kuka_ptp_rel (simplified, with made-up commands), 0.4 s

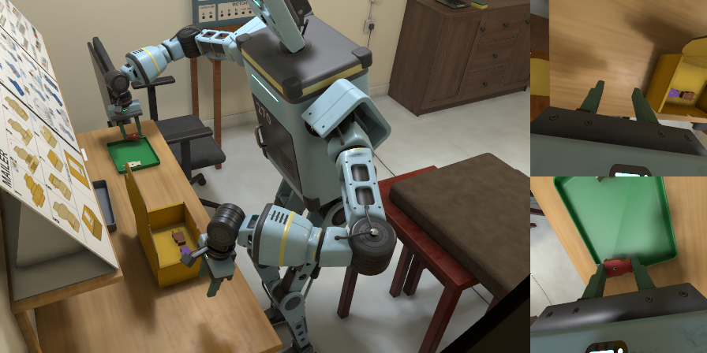R joints 75 71 -78 83 92 -77 -72, 420 -490 869, -11 15 -98, 98 -12 -13, 44. L joints 63 70 -57 116 -105 77 -137, 429 345 943, 18 -14 -97, 1 -99 14, 50. Torso joints 488. Base. Camera 685 1110 1883, -37 -71 -61, -90 43 5

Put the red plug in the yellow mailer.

R: PTP_REL {A1 3.61, A2 -1.39, A3 -0.45, A4 10.89, A5 -1.66, A6 -2.59, A7 16.42}
R: GRIP(34.3)
L: PTP_REL {A1 -0.24, A2 -0.15, A3 -0.19, A4 -0.25, A5 -0.12, A6 -0.14, A7 -0.08}
SET_torso({t1 1.3})
